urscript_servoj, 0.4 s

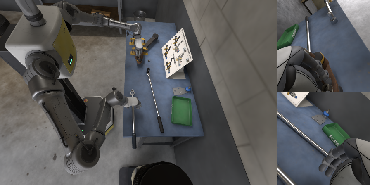R joints 43 70 -87 134 8 -62 90, 486 -226 146, 0 0 -100, 99 17 0, 43, tips 14 21 134, 25 81 135, 7 80 136, -11 81 131. L joints 22 51 -23 96 85 -73 -55, 570 344 98, -1 1 -100, -21 98 1, 9, tips 17 -38 133, 26 -64 136, 7 -62 134, -11 -43 69. Torso joints 873. Base. Camera 442 -614 1025, 10 49 -87, 99 -8 7
servoj([0.7481, 1.2142, -1.5100, 2.3427, 0.1316, -1.0895, 1.5665]) # right
rq_move(149) # right
set_thumb([0.014, 0.021, 0.134]) # right
set_index([0.025, 0.081, 0.135]) # right
set_middle([0.007, 0.080, 0.136]) # right
set_ring([-0.011, 0.081, 0.131]) # right
servoj([0.3804, 0.8981, -0.4098, 1.6732, 1.4899, -1.2793, -0.9685]) # left
rq_move(233) # left
set_thumb([0.017, -0.038, 0.133]) # left
set_index([0.026, -0.064, 0.136]) # left
set_middle([0.007, -0.062, 0.134]) # left
set_ring([-0.011, -0.043, 0.069]) # left
set_torso([0.873])
set_base([0.000, 0.000, 0.0000])

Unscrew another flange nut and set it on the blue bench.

servoj([0.7492, 1.2119, -1.5102, 2.3380, 0.1333, -1.0881, 1.5653]) # right
set_thumb([0.014, 0.020, 0.135]) # right
servoj([0.1287, 0.7470, -0.3059, 1.9484, 0.7072, -1.1176, 0.0976]) # left
rq_move(255) # left
set_thumb([0.018, -0.056, 0.127]) # left
set_index([0.023, -0.050, 0.131]) # left
set_middle([0.006, -0.055, 0.131]) # left
set_ring([-0.011, -0.043, 0.064]) # left
set_base([0.000, 0.000, -0.0001])
